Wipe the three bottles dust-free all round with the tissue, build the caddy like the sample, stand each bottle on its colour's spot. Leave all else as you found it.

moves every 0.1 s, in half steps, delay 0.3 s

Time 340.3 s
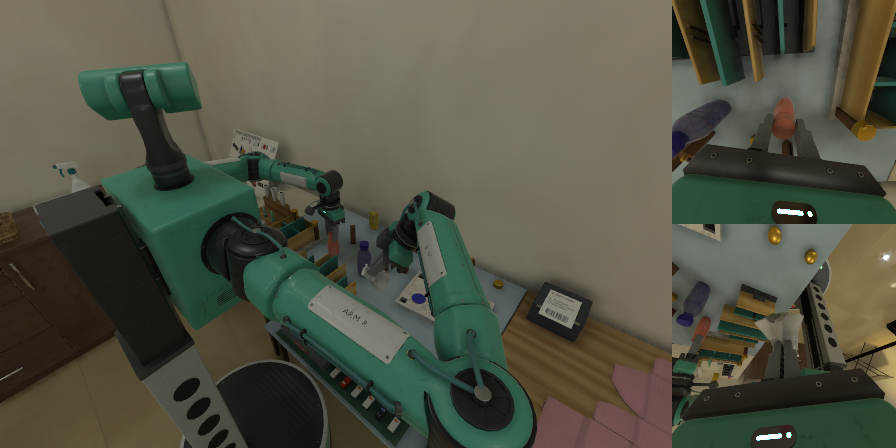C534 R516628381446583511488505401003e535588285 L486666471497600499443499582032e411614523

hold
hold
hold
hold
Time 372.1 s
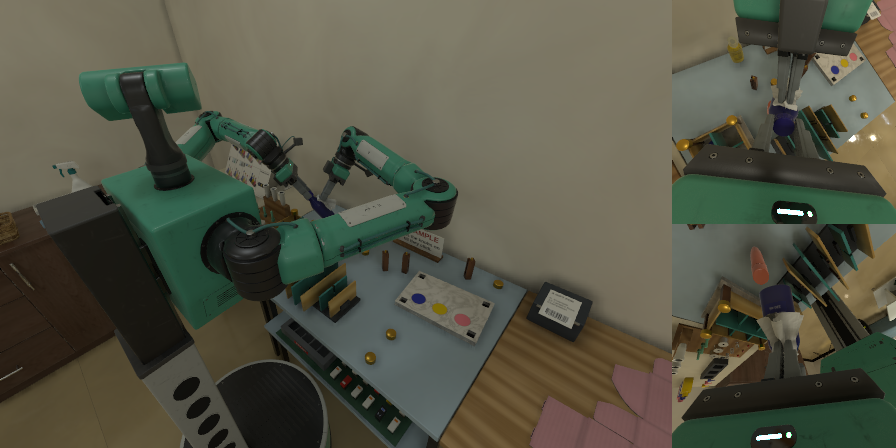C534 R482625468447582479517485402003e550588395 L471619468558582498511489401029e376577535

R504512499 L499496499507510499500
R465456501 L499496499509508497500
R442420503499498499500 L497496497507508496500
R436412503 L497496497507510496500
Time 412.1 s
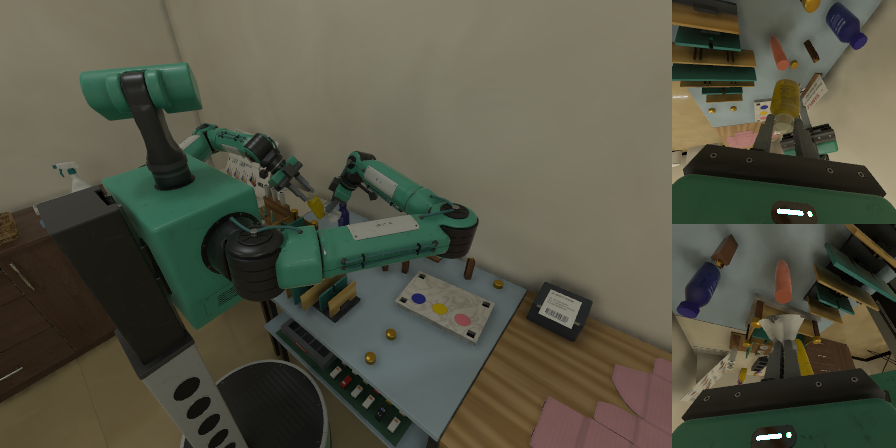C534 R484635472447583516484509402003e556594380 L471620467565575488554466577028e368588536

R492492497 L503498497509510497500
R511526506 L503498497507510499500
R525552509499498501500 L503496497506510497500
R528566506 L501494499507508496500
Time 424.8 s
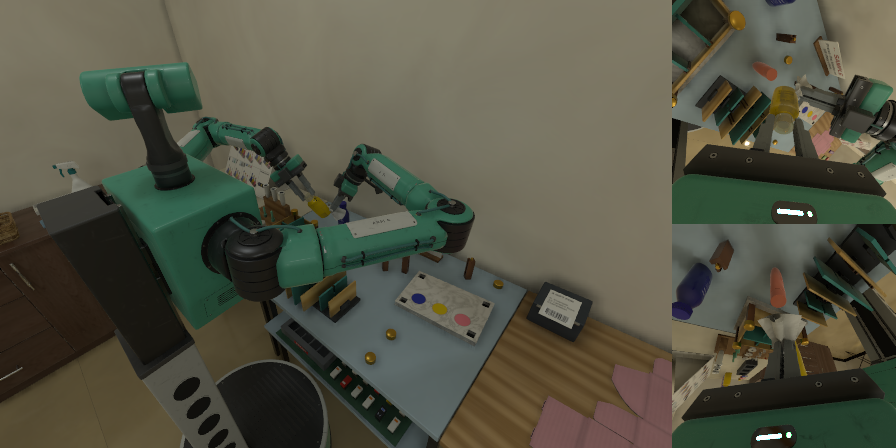C534 R488635470446584502496500400003e555594383 L471620467554582483583445495028e370582536

R459450489497496500500 L504496499511516495500
R468468492 L504496499511516495500
R489494494499498501500 L504496499511516495500
R514520495499498501500 L504496499510514496500
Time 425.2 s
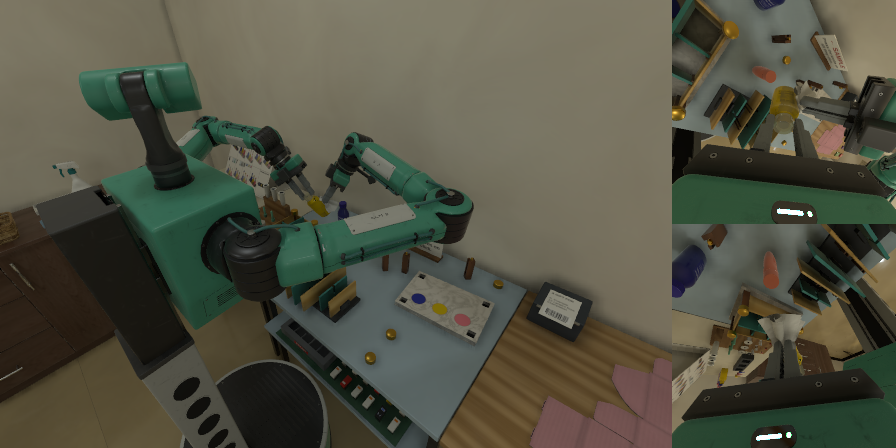C534 R481624468446584501497500400003e554589385 L470620467553583484581445482028e371581536

R531544498499498501500 L503496497511514497500
R540562501 L503492497510514496500
R537562501499498499500 L501494499510514496500e499488499
R527548499499496499500 L501494499510514496500
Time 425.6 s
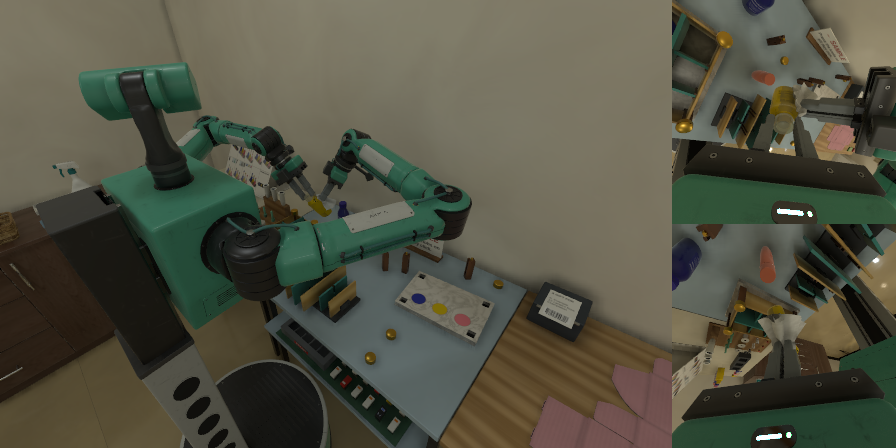C534 R481624468446584499499498400003e554588386 L471620467552584485578446469028e372581536

R501510496 L501492499510516496500
R476474493497498500500 L501494499510516496500
R462450490 L501494499510514493500
R456444489499498501500 L501496499510512493500
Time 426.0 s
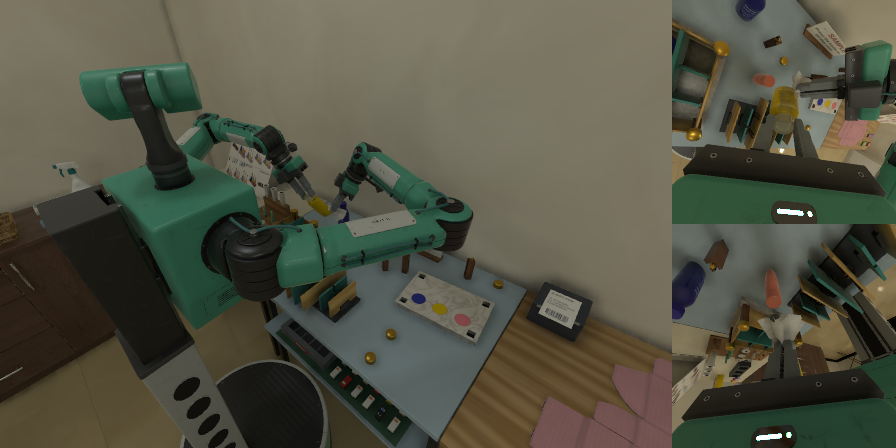C534 R489634469446584497501497400003e555594384 L471620467550585485575449458028e373578535

R456452492 L503496497510514496500
R465464495499498501500 L503496497509514497500
R490494496499496501500 L503496497509512497500
R517524495 L501496499509512497500
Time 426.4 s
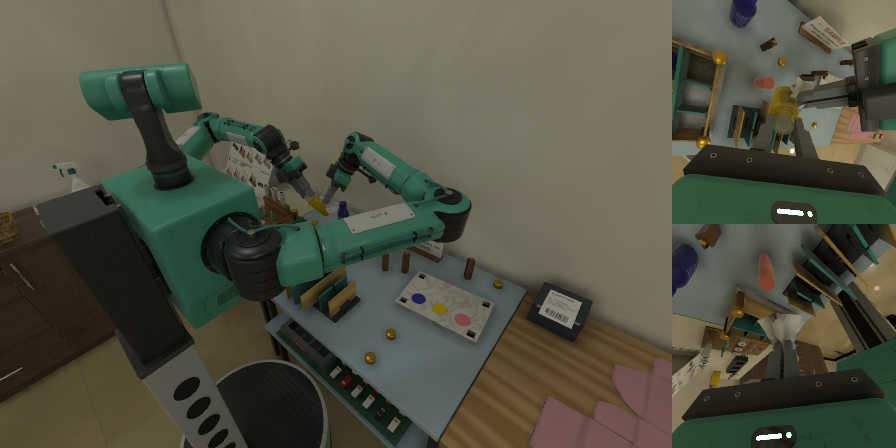C534 R481624468446584496502496400003e554589387 L471620467549586486569451447028e373578535

R535546496 L503496497509512497500
R541560499499498499500 L503494497509512497500
R535556499 L501494499509510497500
R524542496 L500494500507510496500
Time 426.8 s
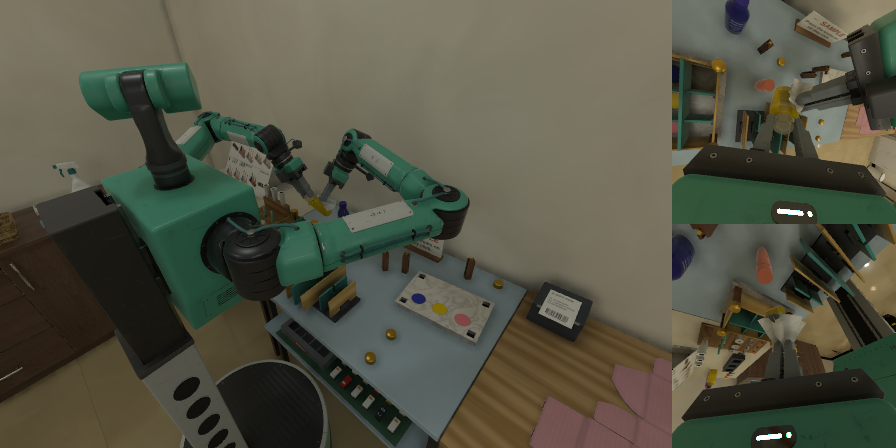C534 R482624467445584494503495400003e553588388 L471620467548587487564455438028e374577535

R501508496499498499500 L499496499507510496500
R479476495 L499496499507510496500
R462452495 L499496499509510497500
R455442494499498501500 L499496499509510497500
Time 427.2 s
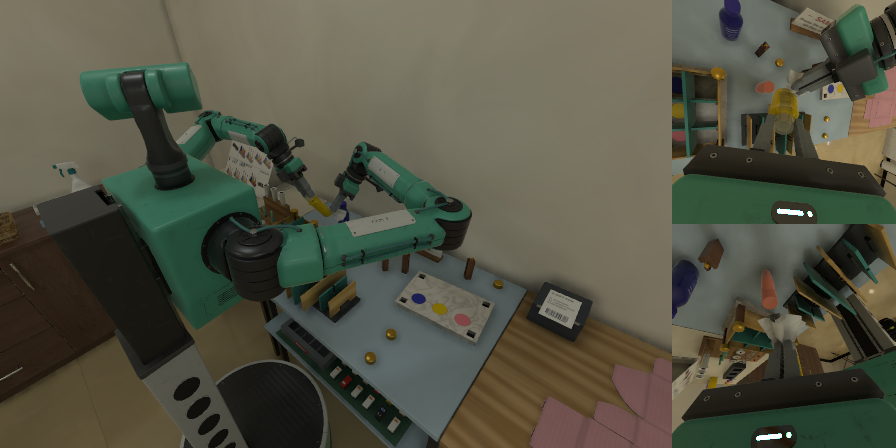C534 R489634468446584493504494400003e554594385 L471620467548587487558458430028e375576535

R456448495 L501498499509510497500
R466464497499498501500 L501498499506510497500
R492496497 L501498499506510497500
R516520496 L500498497507508499500
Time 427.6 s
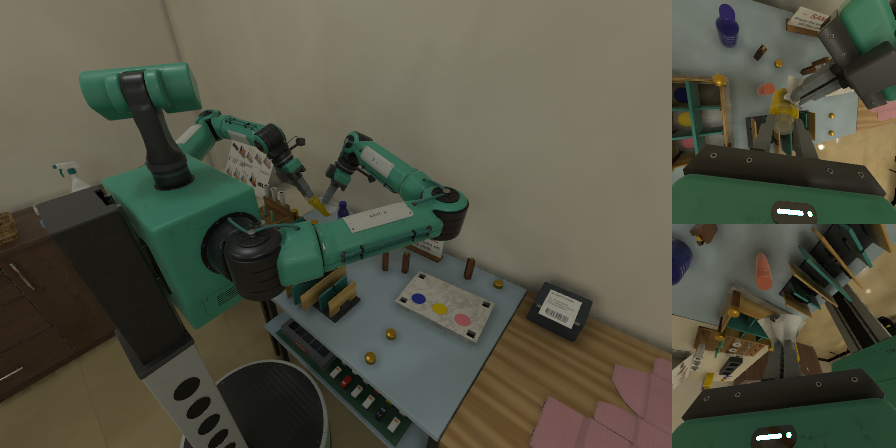C534 R481624467446584491506493400003e553589388 L471620467547587489552462423028e376576535

R518520496
hold
hold
hold
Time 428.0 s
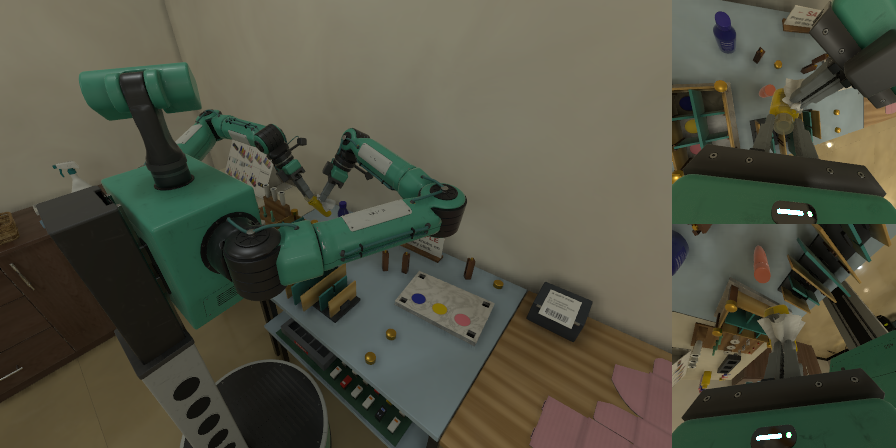C534 R480624467446583490506493400003e553588390 L471620467547588490547466419028e377575535

hold
hold
hold
hold
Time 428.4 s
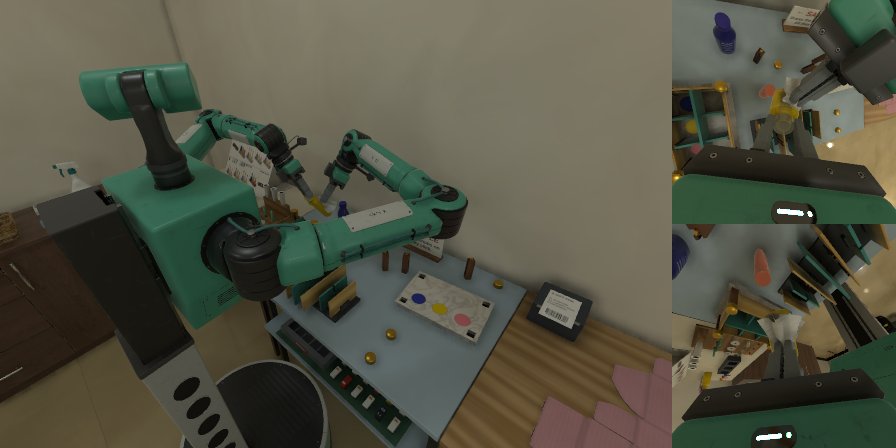C534 R481624467446583490506493400003e553589389 L471620467547588490547466419028e377575535

hold
R516530496499498499500 L501498499501504499500
R534556495 L503498497504508499500
R535560496 L503496497506510497500
R527544496500498500500 L503496497507508496500
R503508497 L499496499507508496500
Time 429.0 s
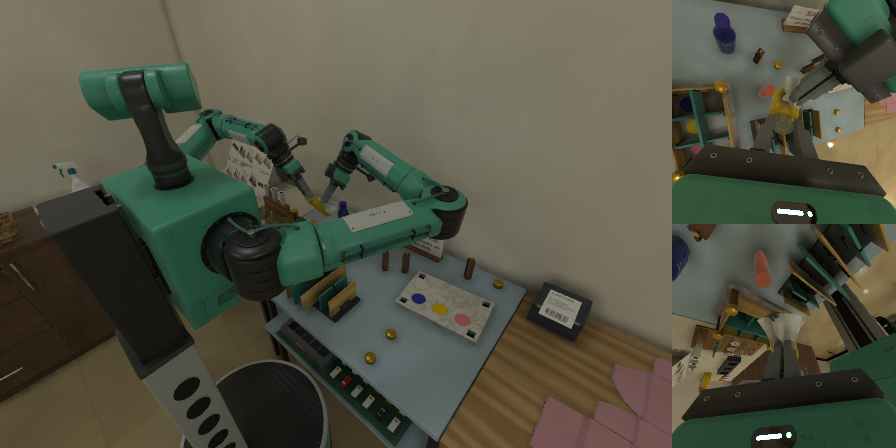C534 R482626467446584490507492401003e553590389 L471620467546588490546466418028e377575535

R479474498 L499496499506508497500
R462450498 L499496499504508499500
R456442498499498501500 L499498499507508499500
R458446502 L500498500507508499500
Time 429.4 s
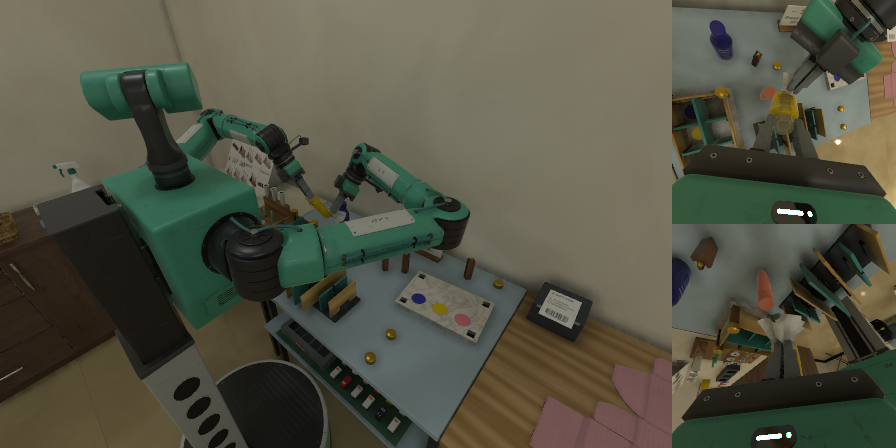C534 R488634467446583489508492401003e554594387 L472620467546588491540470413028e377575535

R466462505 L501498499506506497500
R492492500 L501498499506506497500
R520524495499498501500 L500498497504508499500
R537548492 L500498497506508500500
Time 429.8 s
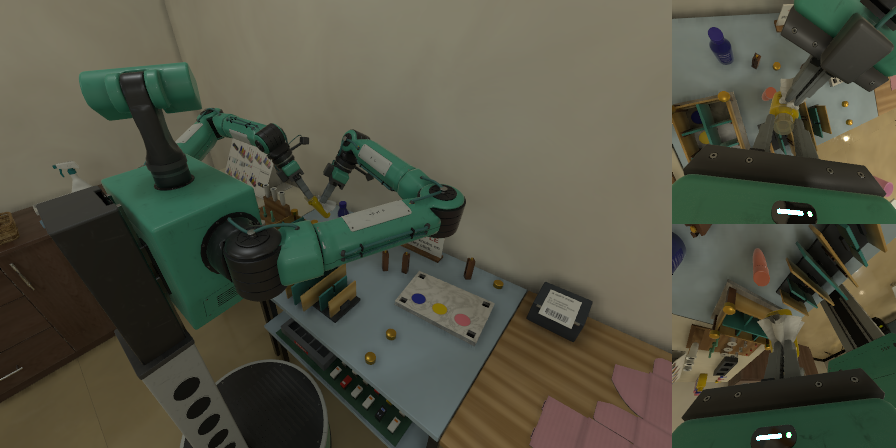C534 R479623467446583488509491401003e552588391 L471620467546589492534474410028e378574534

R540562495499498499500 L500496497506506500500
R537556498 L500496497504506499500
R527540499 L499498499506508497500
R501506499 L499498499506508497500
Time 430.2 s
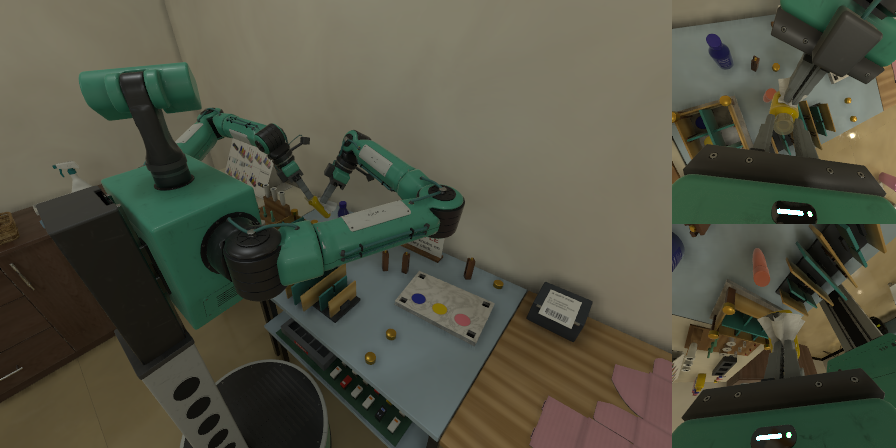C534 R482627467445583487510490401003e552591390 L471620467546589493529477407028e379574534

R477472500 L499498499504506499500
R462448501499498499500e491466525 L499498499504506499500
R455438502 L499498499506506497500
R456444504 L499498499506506497500
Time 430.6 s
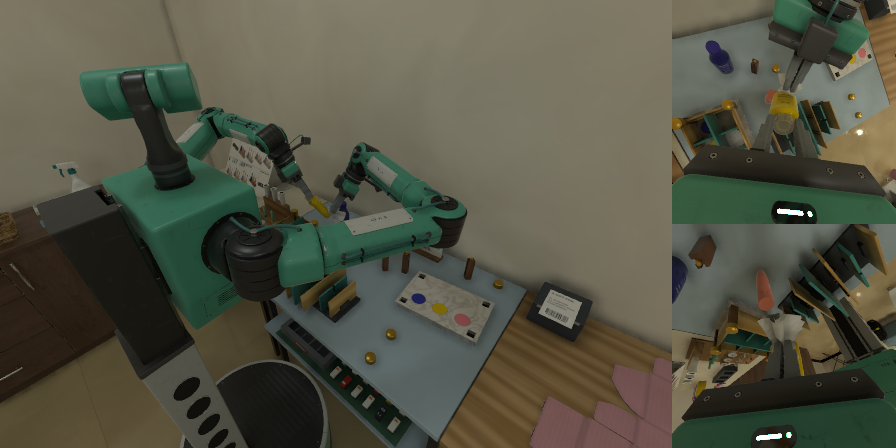C534 R487635467446583486510490401003e553594389 L472620467546589493523481405028e379573534

R465460504499498501500 L500498497506508500500
R493494498 L501498499506508500500
R521526496 L500498497504506499500
R538550496 L500498497504506499500e497494500
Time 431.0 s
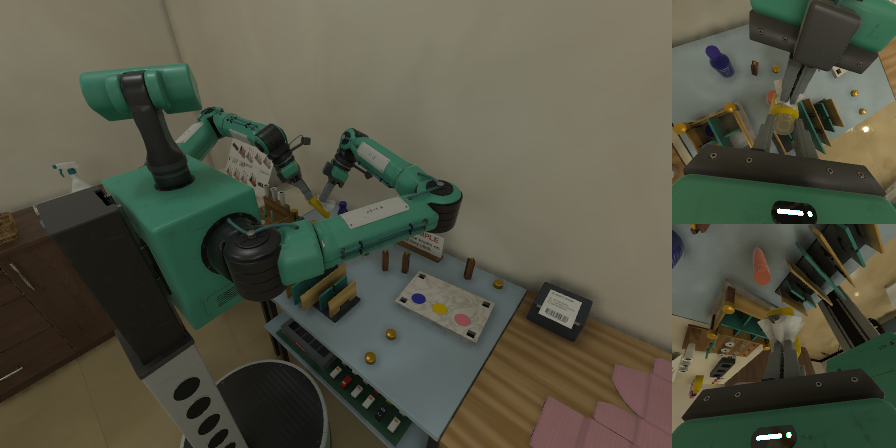C534 R479623468447583485511489401003e551587394 L471620467546589494519484403028e379573534

R541560496 L500496497504506499500
R538556496500498500500 L500496497506506500500
R528542498 L500496497507506499500
R503506500 L499498499506508497500
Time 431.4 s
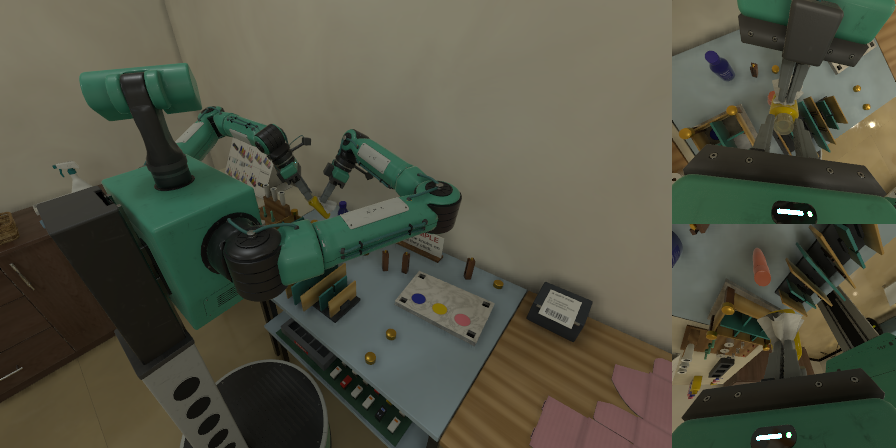C534 R482627468446583484512488401003e551589393 L471620467545589495513488402028e380572534

R477470500 L499498499504508499500
R459446501499498499500 L497498500504506499500
R455438502 L499498499504506499500
R458444502 L499498499504506499500
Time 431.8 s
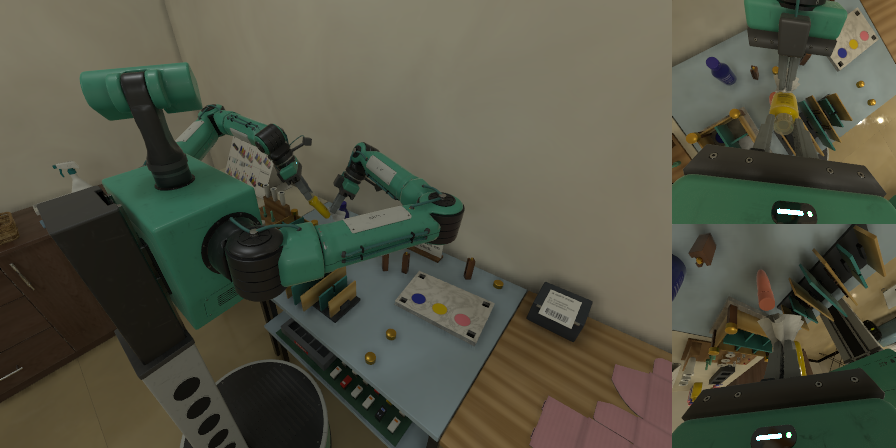C534 R487635468446582483513488402003e552593391 L472620467545589496508492401028e380571534

R466460499 L501496499506506497500
R493494498499498501500 L501498499506506497500
R518522499 L500498497506506500500
R518524499 L500498497503504500500
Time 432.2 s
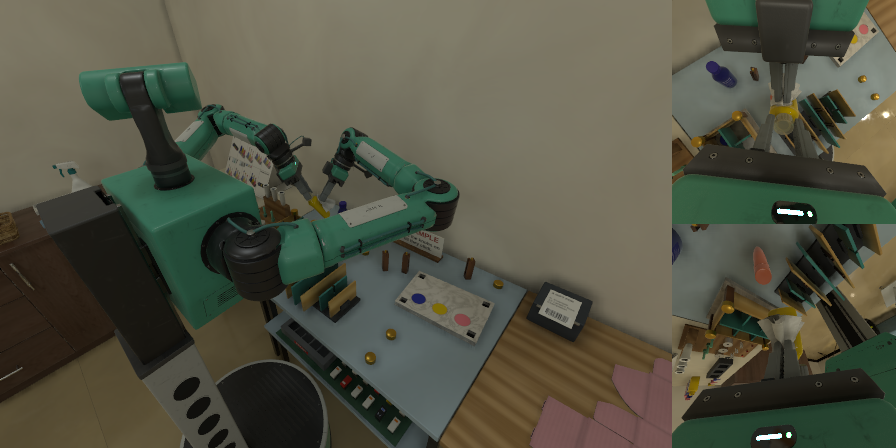C534 R479623469447583482513488402003e550587396 L471620467545589497503495400028e380571534

hold
hold
hold
hold
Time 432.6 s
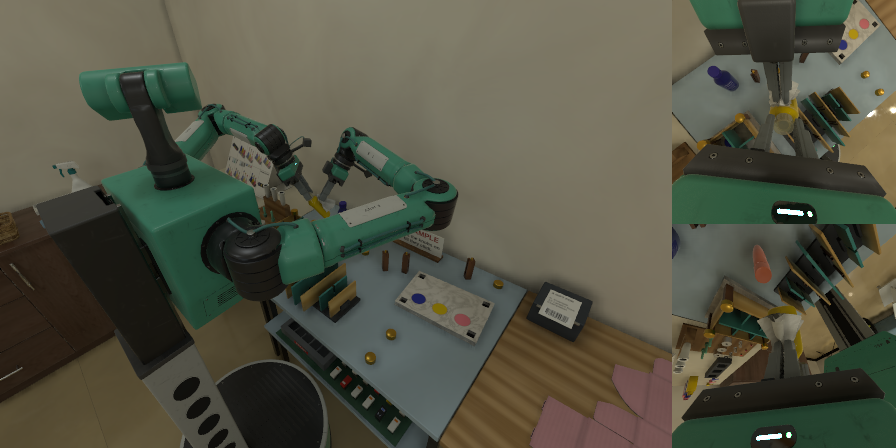C534 R480625469446582481514487402003e550588396 L472620467545589498499498400028e381570533

hold
R514534497 L501498499501504499500
R525568498 L501498499504506499500
R528570498500498500500 L501496499506506497500
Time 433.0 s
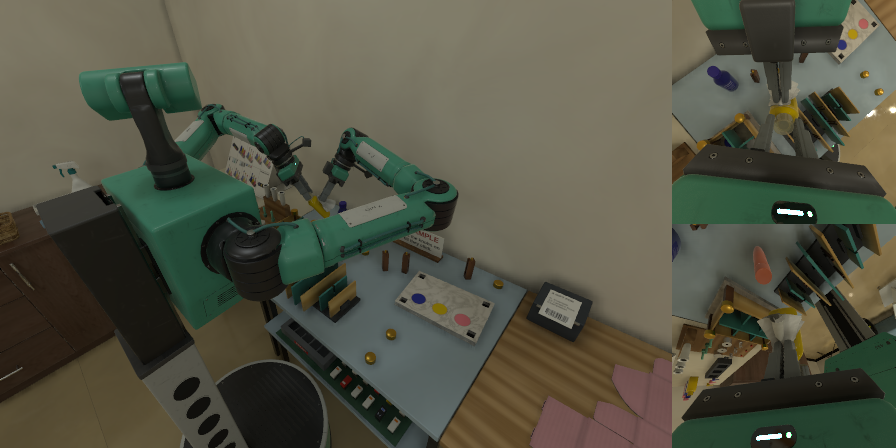C534 R480625469447582481514487402003e550588396 L471620467545589498499498400028e381570533

R520548497499498499500 L501496499506508497500
R501508499 L499496499506508497500
R482470501 L499496499506506497500
R469446502500498500500 L499496499506506497500
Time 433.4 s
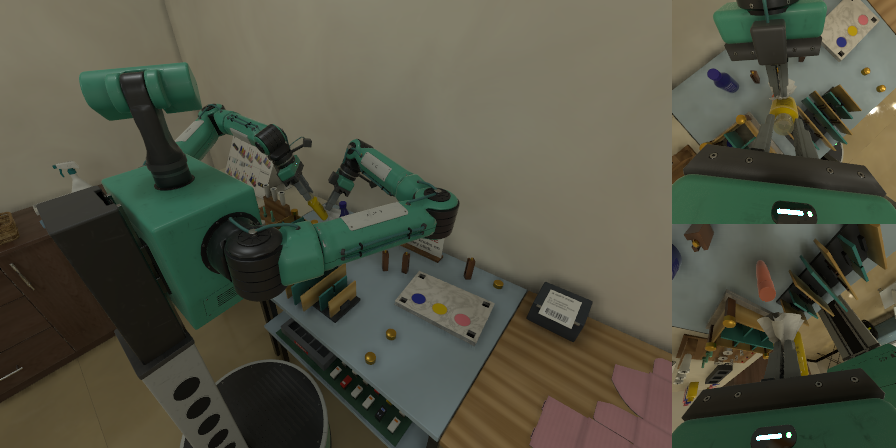C534 R484635469446582481515487402003e551594394 L472620467545589498495500400028e381570533

R463436502 L500498497507508499500
R466442499 L500498497507508499500
R473458495499498501500 L500498497506508497500
R493492498 L500498497506508497500
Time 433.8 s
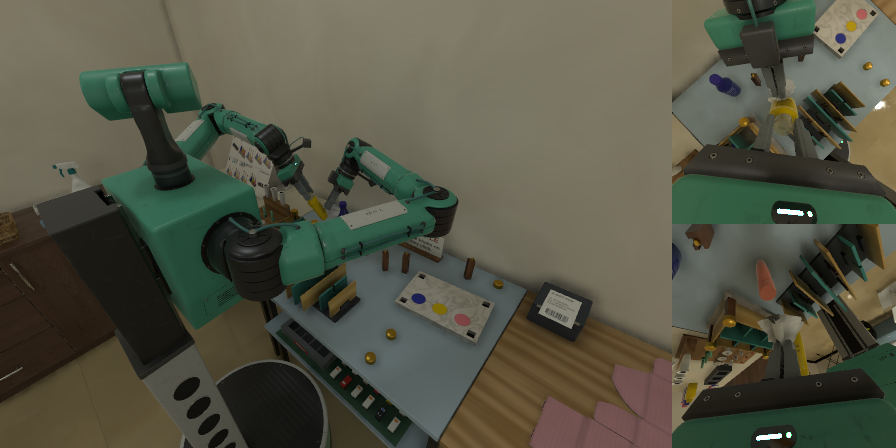C534 R482631470447583480515486402003e550591396 L471620468545589499489504401028e381570533

R514526503 L500498497504506499500
R530552499499498499500 L501498499506508500500
R534562495 L501496499507508499500
R528556498 L500496497507508499500
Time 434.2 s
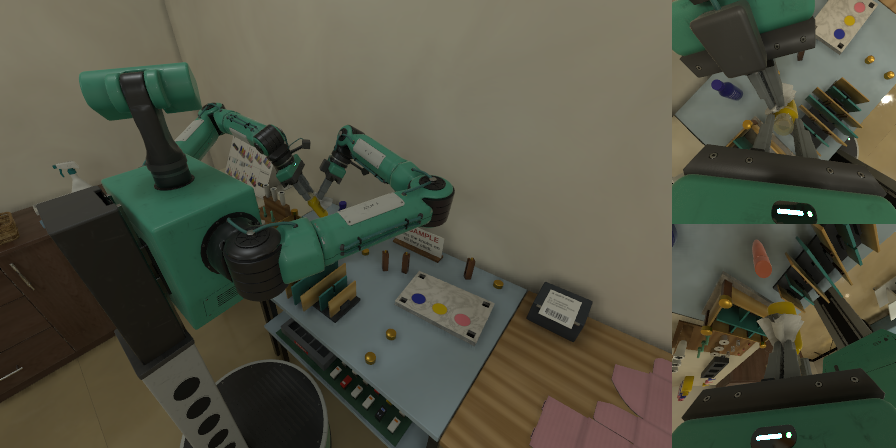C534 R478623470447582479517486402003e549588398 L471620467546589500483509402028e381569533

R520542500500500500500 L499496496506508497500
R501506499 L500496497506508497500
R484472498499498499500 L499498499506508497500
R469448500 L499498499507508499500
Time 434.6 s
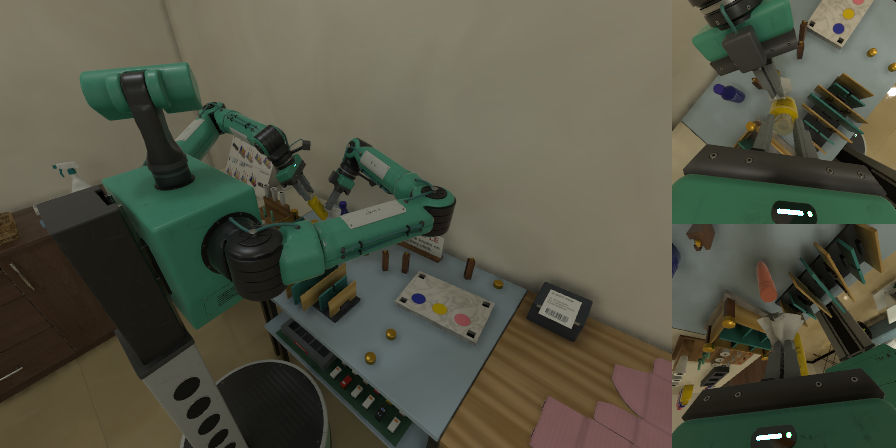C534 R485635471447582478517485403003e550593396 L472620468545589501478513403028e382569533

R463438499 L499498499507508499500
R467442498499498501500 L501498499507510499500
R475456497 L501498499506510497500
R493492498499498501500 L501498499506508497500
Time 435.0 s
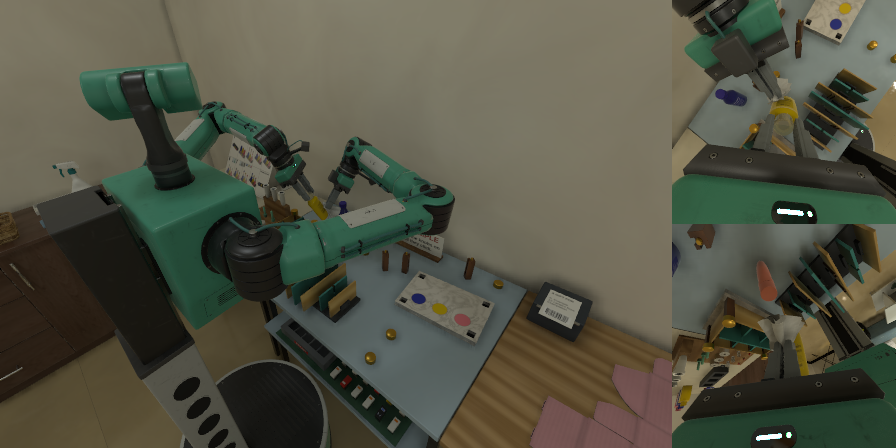C534 R483631471448582477518484403003e549591398 L471620467545589502472517406028e382568533

R514526500 L500498497507508499500
R530550499 L500498497508510500500
R534562498500498500500 L501496499509510497500
R530558496 L501496499509510497500
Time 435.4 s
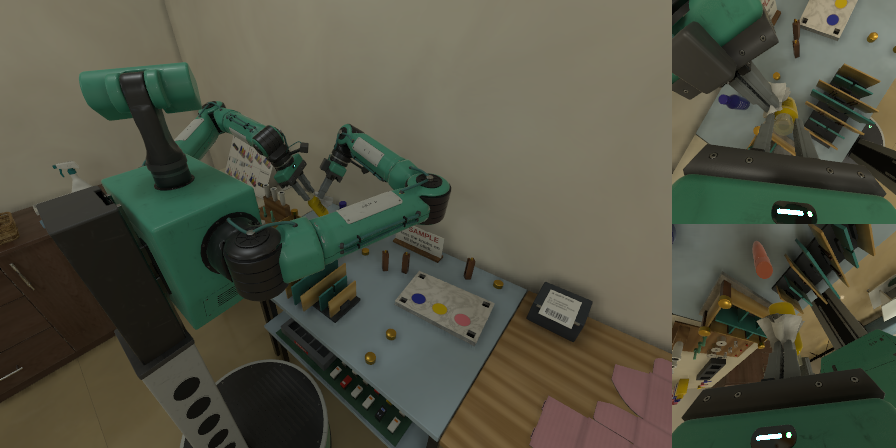C534 R478623471448582475519483403003e547587401 L471620468546589503465521409028e382568533

R521542496499498499500 L499496499507510499500
R503506497 L499496499507510499500
R483472500 L499496499509510497500
R469448500499498499500 L500498497509510497500
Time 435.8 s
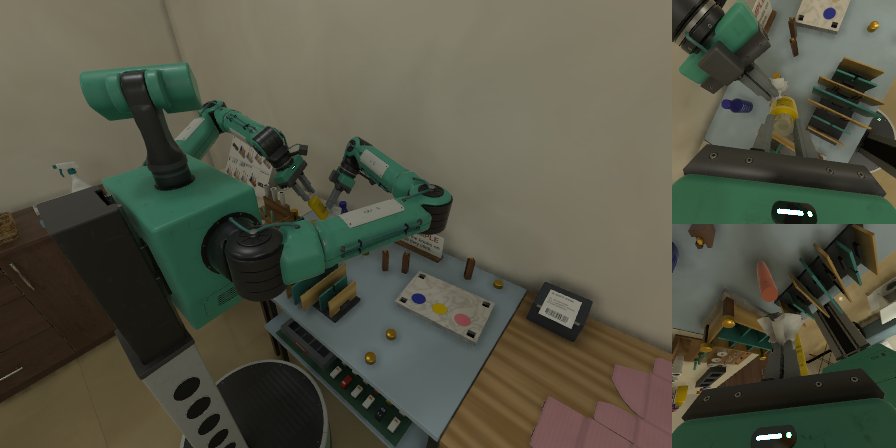C534 R485635472448581475521483404003e548593398 L472620467546589504458526413028e383567532

R465438498 L500498497509510497500
R466442497499498501500 L501496499509512497500
R475452494 L501496499509512497500
R509458497
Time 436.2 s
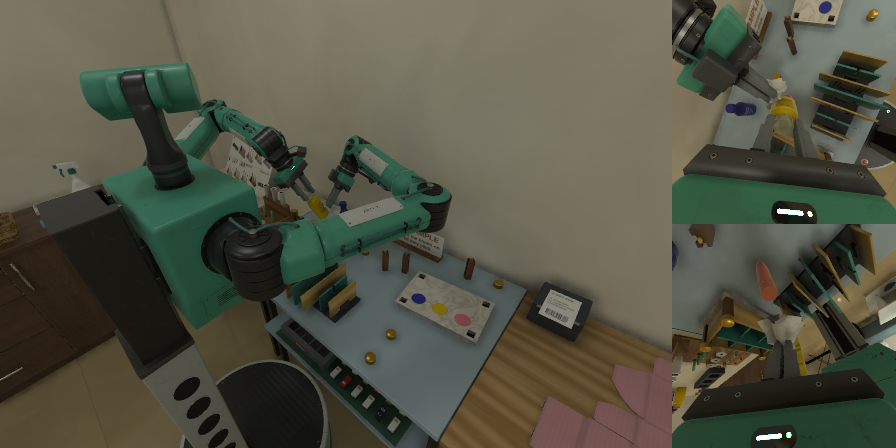C534 R483631472449582473521482404003e548591400 L471620467547588506452531418028e383566532

R540460498503504500500
R534478469510516499500
R512500435518524499500
R499508415521528499500
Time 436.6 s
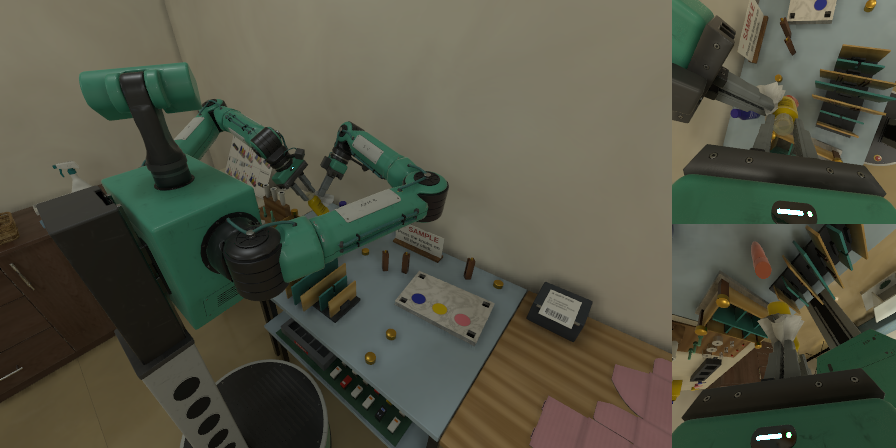C534 R480620472449581472522481404003e547586402 L472619468548587507446536423028e383566532

R494510414521530499500
R496510424518526499500
R495508438516522502500
R496506462510514502500
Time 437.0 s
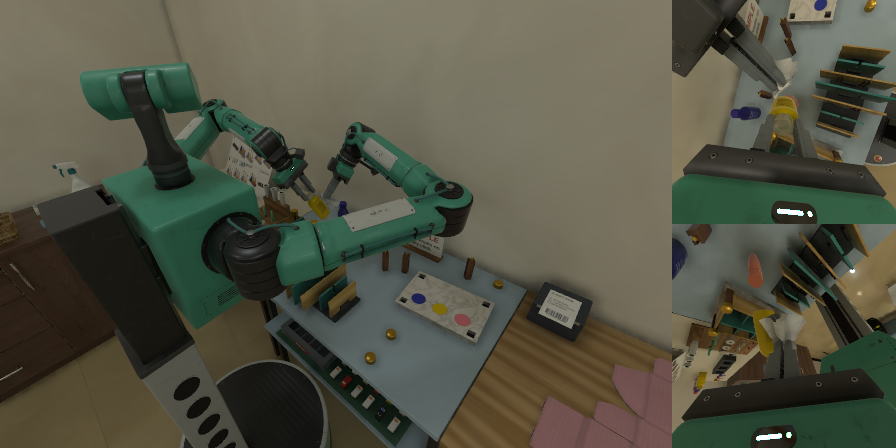C534 R484619461447584491506493400003e555585383 L472620467548587507446535423028e383566532

R499502482
R497498494500502500500
R496498499
hold
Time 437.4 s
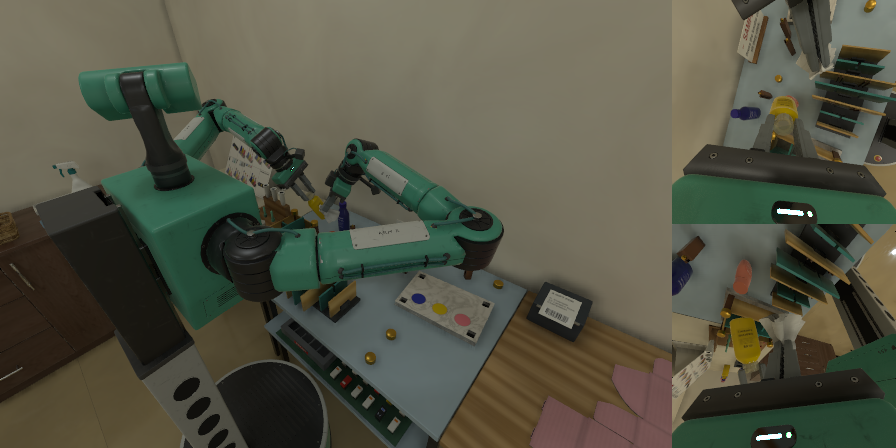C534 R484621447446584510490505401003e560588362 L472619467548587507446535423028e383566532

hold
hold
hold
hold
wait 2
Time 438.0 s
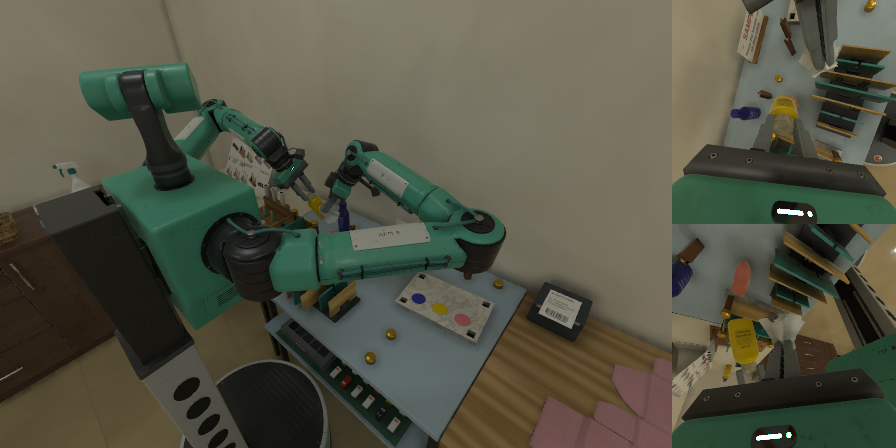C534 R484621446446584510489505401003e560588361 L472620467548587507446535423028e383566532

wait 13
L499498499477468497500e491512506
L499498499455438494500
L497500500448428492500
L496500499446426493500e480528508
L497498497445426495500
L497498497445428498500
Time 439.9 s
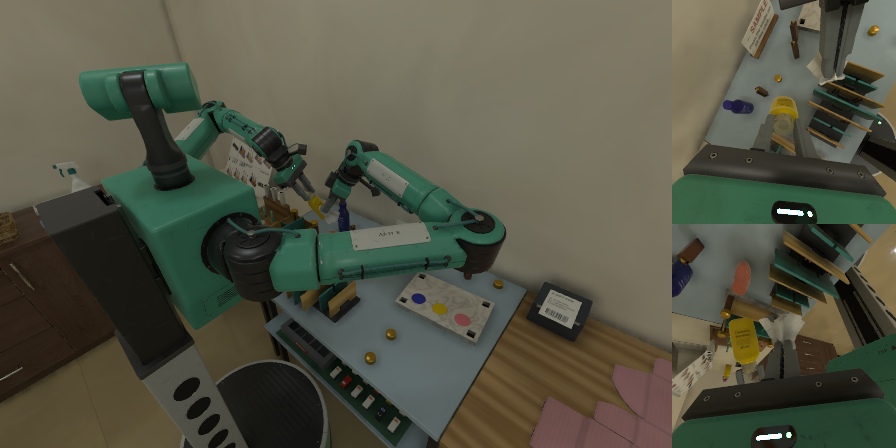C534 R484621446446584510489505401003e560588361 L472619467549587504467522408028e382568533

L499498499445428501500
L499498499445428501500
L497498497445428503500e484524504
L497498497443428505500
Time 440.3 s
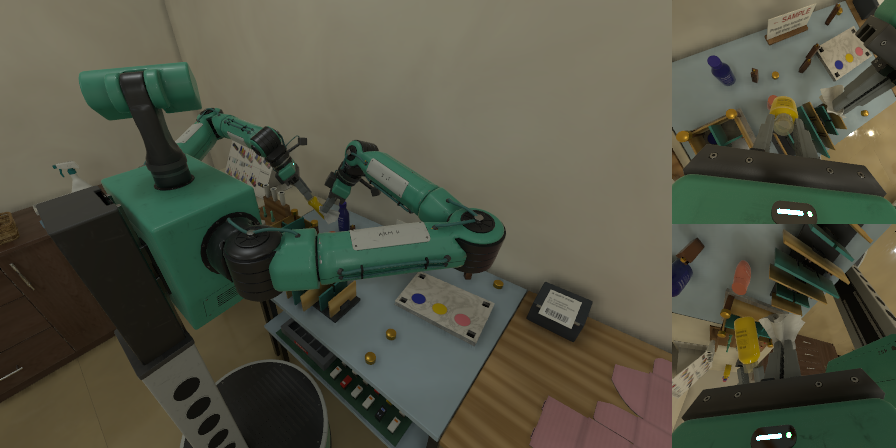C534 R484621446446584510489505401003e560587361 L471620467551586496522482404028e377575535

L499498499443430505500
L499500499446436508500
L499498499466460505500
hold
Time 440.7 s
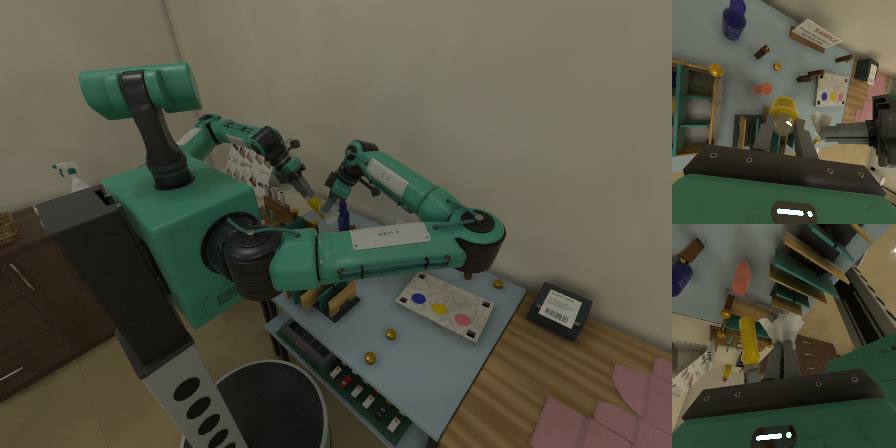C534 R484621447446584510489505401003e560587361 L471619467553584489567450445028e374580536

L499498499500498500500
hold
hold
hold
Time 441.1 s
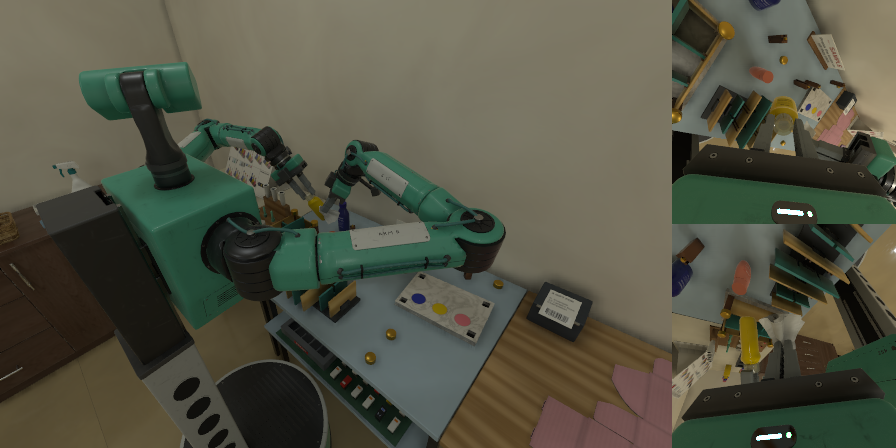C534 R484621447446584510489505401003e560587361 L471620467555582484580443483028e371584536

hold
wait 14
L497498497480466503500
L499498499462432504500e499506501
L499498499456422504500
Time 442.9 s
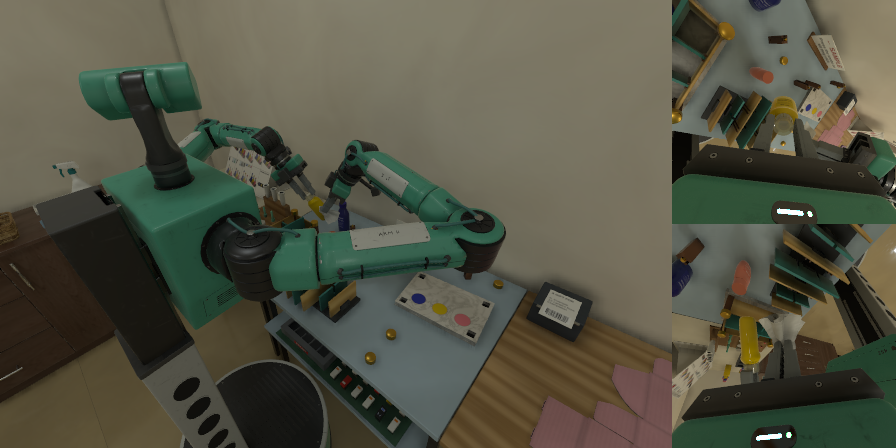C534 R484621447446584510489505401003e560587361 L471620467554582484581443482028e372584536

L497498497453422504500
L500498497450422501500
L499498499450424501500
L499498499449424499500
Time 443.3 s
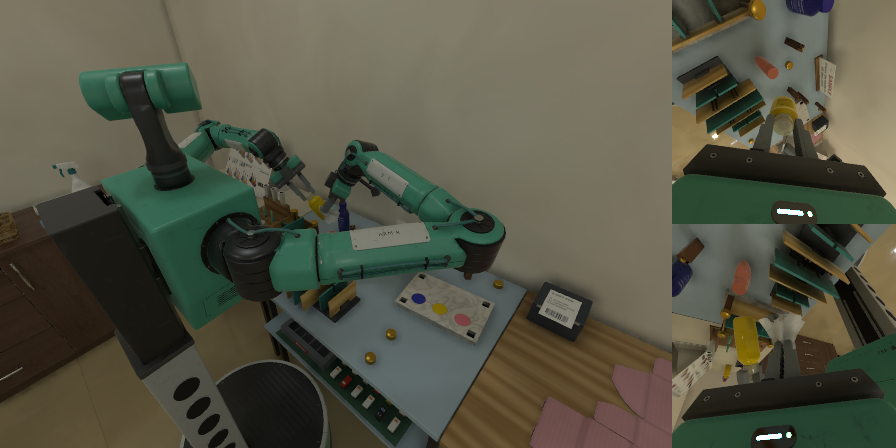C534 R484621446446584510489505401003e560588361 L471620467558580489578449536028e372585536

L499498499448424498500e509520497
L497500497448426495500
L497498497446426493500
L499498499446426493500
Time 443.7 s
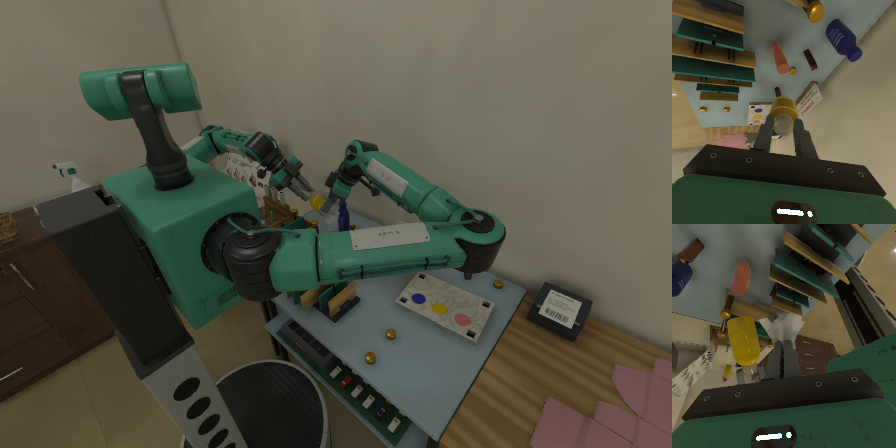C534 R484621447446584510489505401003e560588361 L472620467563578495540474588028e373590536

L499498499449432494500
L499498499468458495500
hold
hold
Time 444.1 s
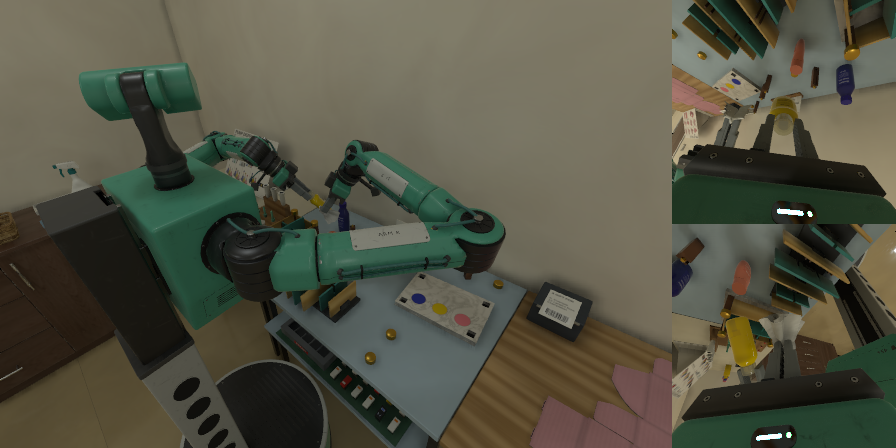C534 R484621447446584510489505401003e560588361 L471620467567574501485512598028e376596536

L497498497500500500500
hold
L499498499
hold
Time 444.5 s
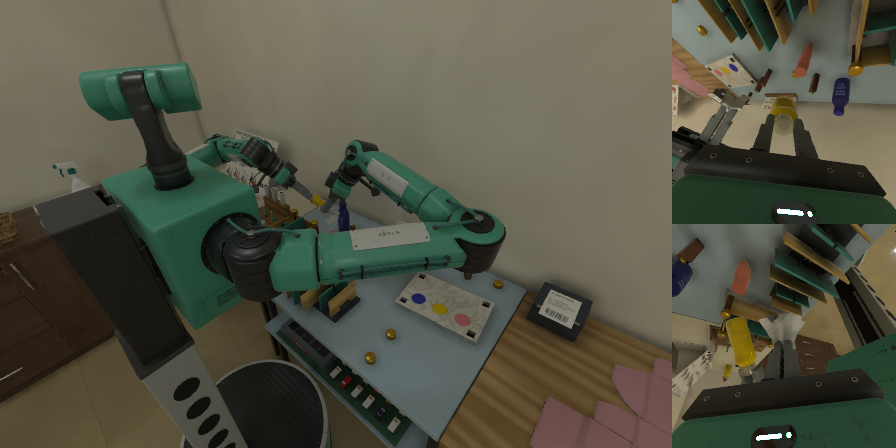C534 R484621447446584510489505401003e560588361 L471620467567574503473521594028e377599535

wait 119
R521524533506508500500 L499500499518526499500
R543548567511514500500 L499500496533546499500e474484505
R547554574511516500500 L499500499523534498500
R534544567510516499500
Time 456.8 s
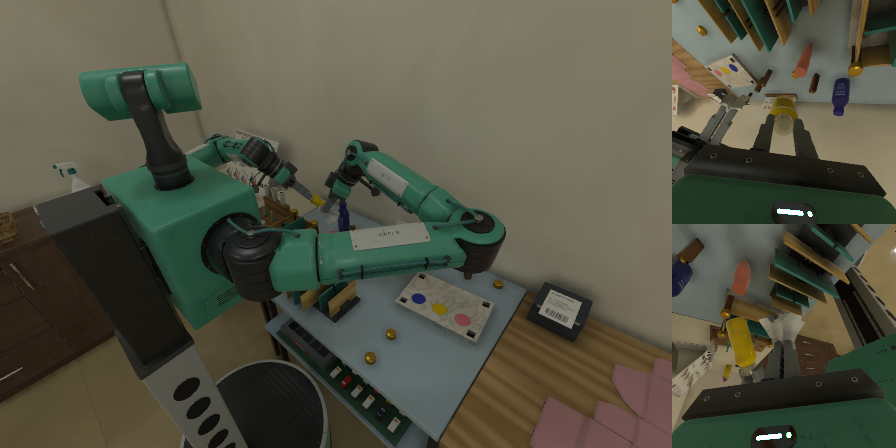C534 R484621447446584510489505401003e560588361 L471620467567574503473521594028e377599535

R497518542509512497500
R463496516 L497496497503502500500
R477508505 L497496497508510500500
R506528506499500501500 L497498497513518499500
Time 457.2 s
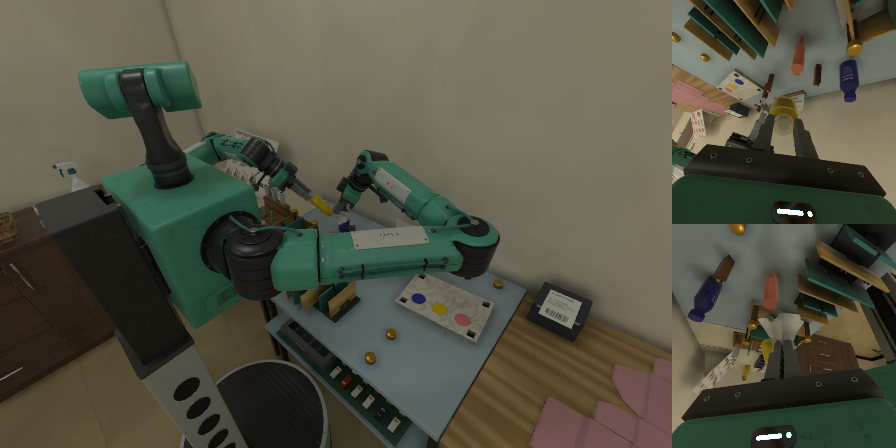C534 R492631461448582522478512403003e559593364 L472620467568573498496506600028e373597536

R499508504497498503500 L501498499516522499500
R480478503499496501500 L501498499516522499500
R493494501499496499500 L499496499514522497500
R513520502499496499500 L497496497516522496500
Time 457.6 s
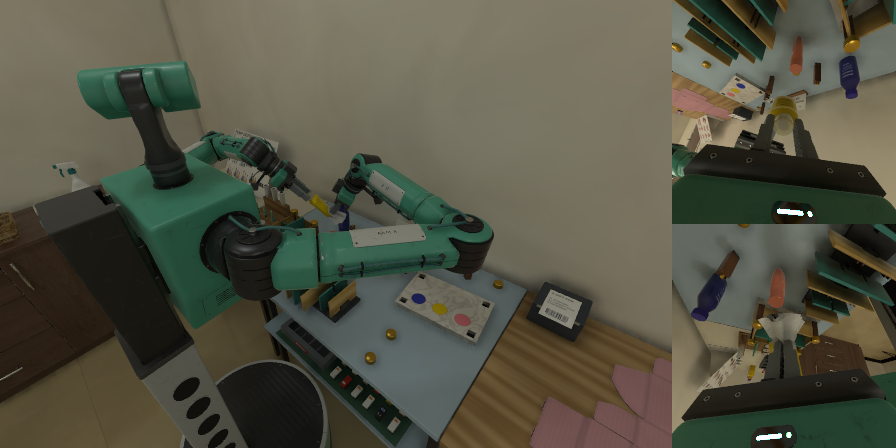C534 R489634464449582525476514404003e559595367 L471620467568573497503500600028e373596536

R503504503497496500500 L500498497516522496500
R484476504 L501498496514522497500
R494492503497498500500 L499498499514522497500
R513520502497496500500 L497498497516522499500
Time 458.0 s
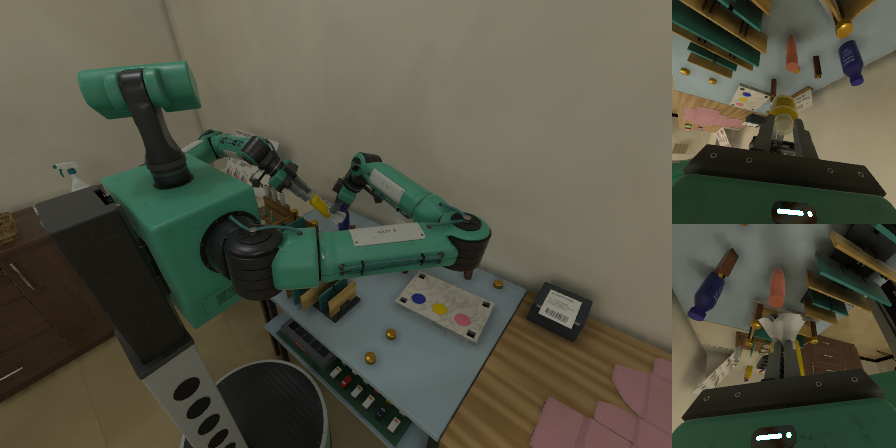C534 R489634465448583522479512403003e558595369 L471620467568574495520488597028e371595536

R503504503 L500498497516522499500
R486476503500496500500 L501496499516522499500
R494492500497496500500 L499496499517524497500
R520520495497496500500 L497498497517524497500
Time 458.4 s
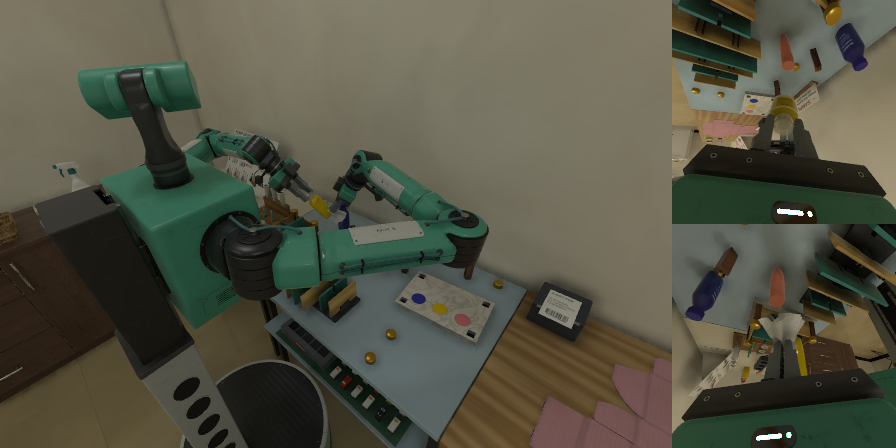C534 R489634466447583518481510402003e558595371 L471620467567574492536477590028e370593536

R543502484 L500498497510514499500
R546464470
R508448445497498500500
R464450429496494499500
